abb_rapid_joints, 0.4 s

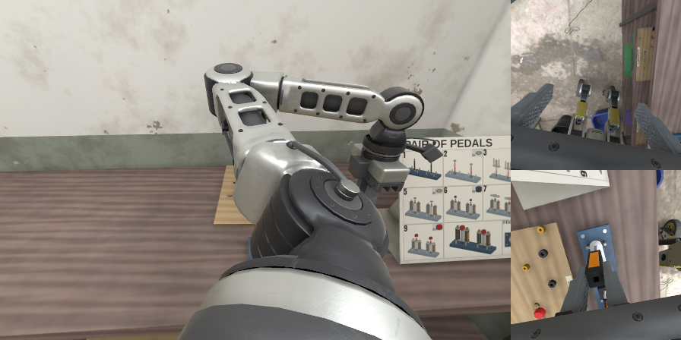R joints 110 49 70 128 77 86 -17, -70 -486 154, 0 0 -100, -32 95 0, 20. L joints 137 21 -114 75 -48 98 -132, 452 109 357, 0 0 -100, 0 -100 0, 110. Torso joints 408. Base. Head -74 32. Camera 64 -86 454, 23 -82 -52, -96 -27 0
T_ROB_R: MoveAbsJ [109.8,49.3,70.1,127.8,77.3,86.0,-17.4], vmax, fine, tool0;
T_ROB_R: g_MoveTo 20.1;
T_ROB_L: MoveAbsJ [136.6,20.6,-113.6,75.1,-47.6,97.7,-131.8], vmax, fine, tool0;
T_ROB_L: g_MoveTo 110.0;
Set_torso [408.3];
Set_base [0.0,0.0,0.0];
Set_head [-74.4,31.5];

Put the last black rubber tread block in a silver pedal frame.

T_ROB_R: MoveAbsJ [110.7,50.6,80.1,128.9,83.9,77.1,-18.6], vmax, fine, tool0;
T_ROB_R: g_MoveTo 10.4;
Set_head [-74.3,31.5];
